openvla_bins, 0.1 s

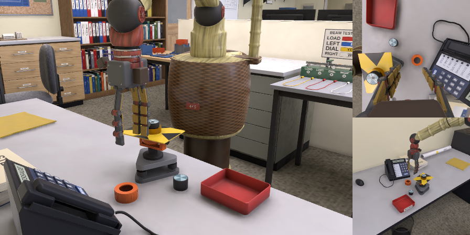R -113 37 787, 0 95 31, -51 26 -82, 68. Camera 441, 0 -95 -30

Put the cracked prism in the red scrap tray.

133 116 136 128 142 133 132
